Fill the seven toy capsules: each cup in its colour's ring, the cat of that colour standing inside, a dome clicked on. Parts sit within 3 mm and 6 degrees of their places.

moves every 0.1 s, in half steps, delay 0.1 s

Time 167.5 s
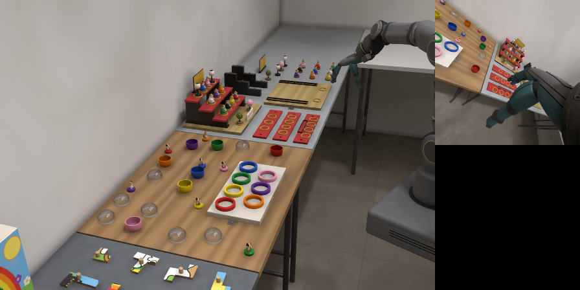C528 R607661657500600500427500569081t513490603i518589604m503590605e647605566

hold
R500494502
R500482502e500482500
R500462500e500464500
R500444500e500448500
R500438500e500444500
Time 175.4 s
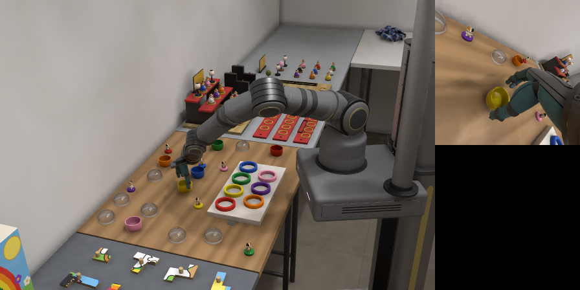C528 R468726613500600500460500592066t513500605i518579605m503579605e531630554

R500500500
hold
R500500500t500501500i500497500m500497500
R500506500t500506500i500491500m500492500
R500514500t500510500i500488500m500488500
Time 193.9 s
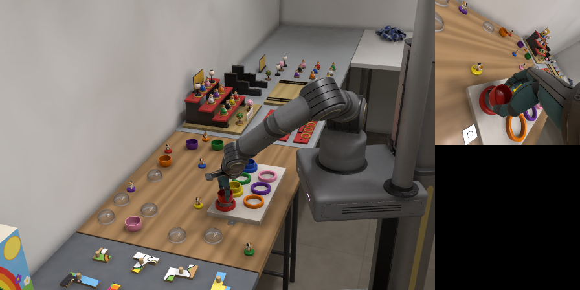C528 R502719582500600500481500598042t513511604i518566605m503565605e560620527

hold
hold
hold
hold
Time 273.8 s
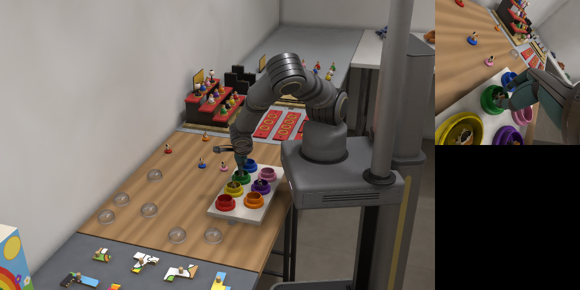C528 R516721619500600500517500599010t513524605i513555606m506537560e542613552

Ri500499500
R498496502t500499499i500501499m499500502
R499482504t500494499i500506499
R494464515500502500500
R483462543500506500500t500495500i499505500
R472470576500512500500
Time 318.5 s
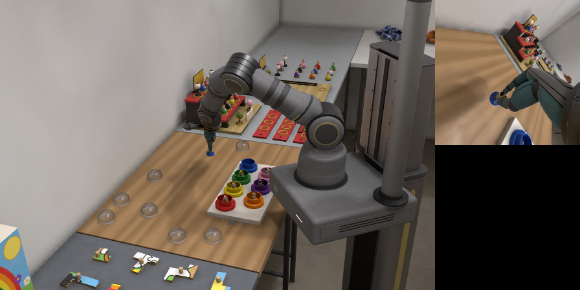C528 R493713648500600500512500599004t513527604i513550605m505537559e515616566

R624500457500546498500
R616506461500544498500
R597512467500536500500
R576518476500530498500
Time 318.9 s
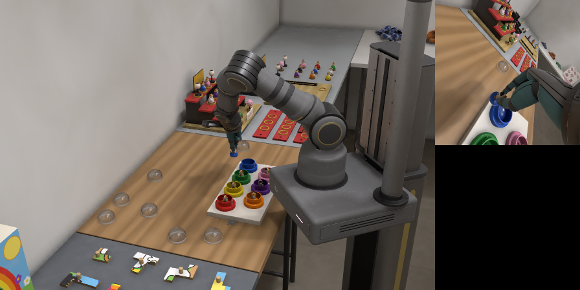C528 R513712641500600500538500592004t513527604i513550605m505537559e517612559

R544516484500518498500
hold
R504502497
hold
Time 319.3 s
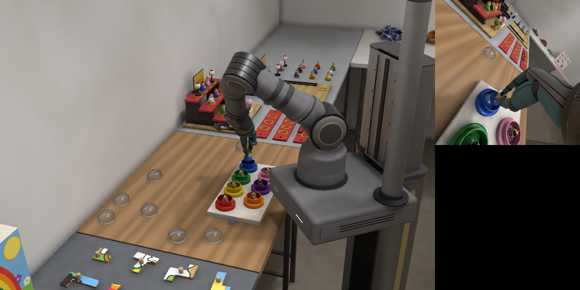C528 R523714638500600500550500586004t513527604i513550605m505537559e516613557

hold
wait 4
R500520500
R500538502
R500548502
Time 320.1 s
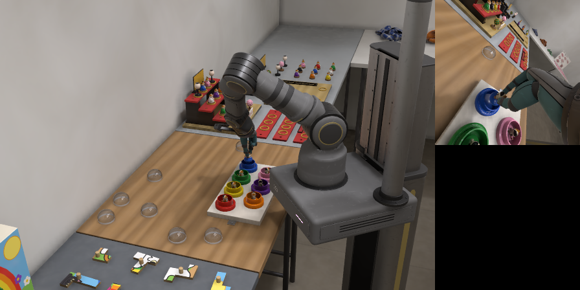C528 R524716638500600500551500586004t513527604i513550605m505537559e516614557

R500542502
R500526498
hold
hold
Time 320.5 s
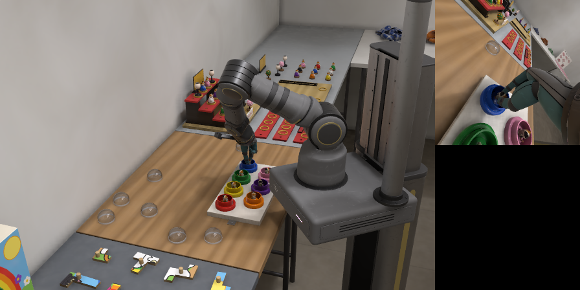C528 R524722638500600500551500586004t513527604i513550605m505537559e512619560

hold
Rt500502500
R498498500498500500500t500501500i500499500
Rt500499500i500501500
R498496500t500499500i500502500
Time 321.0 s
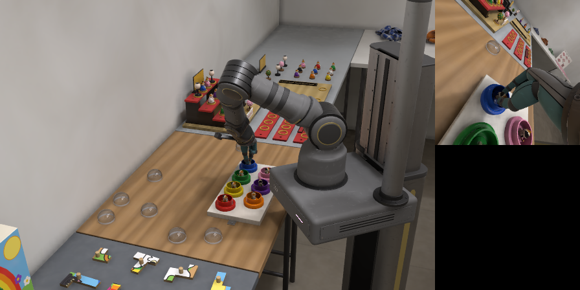C528 R523722638500600500551500586004t513527604i513550606m505537559e512619560

R500494500t500498500i500502500
R500490500t500498500i500502500
Rt500499500i499503500m500500501
Rm500500502
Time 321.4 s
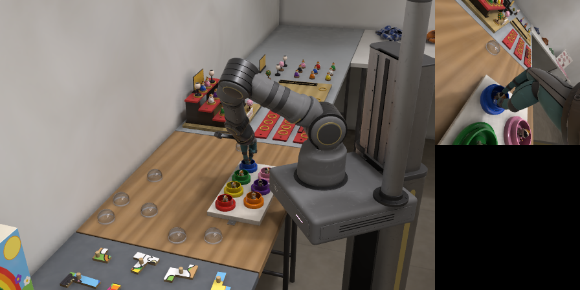C528 R523721638500600499551500586007t512525604i513552606m505537559e513618560

Ri500502500
Rm500500502
Rt500499500
R498496500t501497500i500502500
R498484500t501493500i500506500
R500470500t500494500
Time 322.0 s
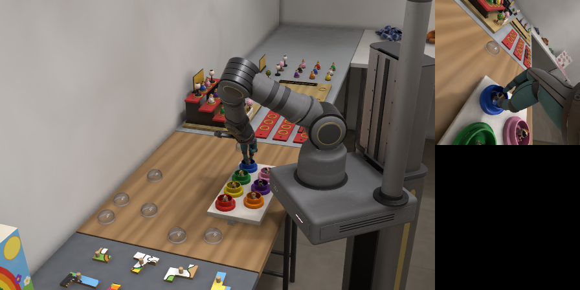C528 R523721638500600499551500586010t512524604i513555606m506537562e513617560

R500472498
hold
hold
hold
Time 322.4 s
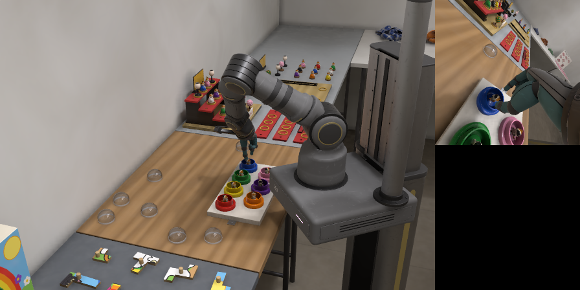C528 R523717638500600499551500586018t513518604i513561606m506537562e515615558

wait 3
Rt500497501i500505501m500500504
Rt500488502i501514501m499504519
Rt500479500i503521500m498522536
Rt500476498i504521498m498544537
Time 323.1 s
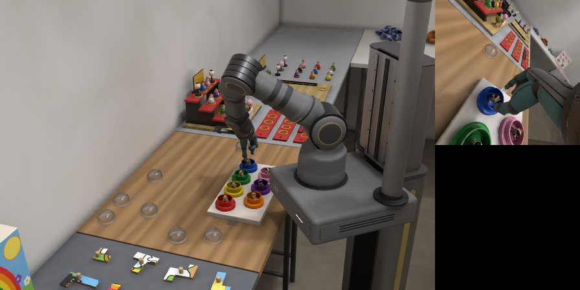C528 R523717638500600499551500586030t512511606i513570607m505537574e515615558

Rt500482497i504516497m498544523
Ri502508498m500533508
Rm501517501
Rm501508500
